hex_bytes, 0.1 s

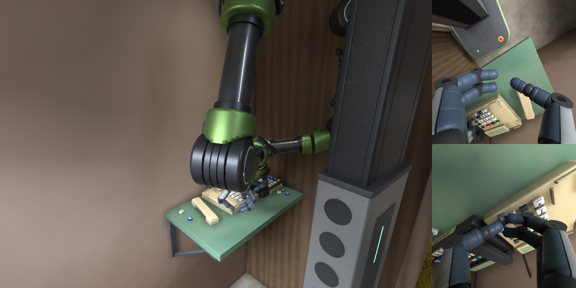R 171 531 946, -19 96 18, -95 -14 -30, 2, tips 0 -10 129, 12 12 132, -12 5 129. L 73 464 692, 0 100 0, -100 0 -10, 18, tips 0 18 130, 12 -17 131, -12 -17 131. Base. Camera 1392, 0 30 95, 100 0 0

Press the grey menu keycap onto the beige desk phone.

76F84C8307A28425AAFFF800800800800800800800800800800800800800800800DA3800800800800800800800800800800800800
